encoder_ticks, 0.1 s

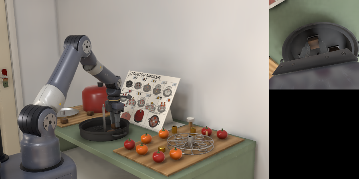R joints -22 51 71 0 58 -155, 558 197 35, 1 0 -100, -5 -100 0, 32. Torso joints 512. Base. Camera -413 -1142 562, 62 75 -20, 77 -64 -3
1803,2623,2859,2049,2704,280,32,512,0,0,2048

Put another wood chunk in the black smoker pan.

1803,2629,2860,2049,2695,280,26,512,0,0,2048
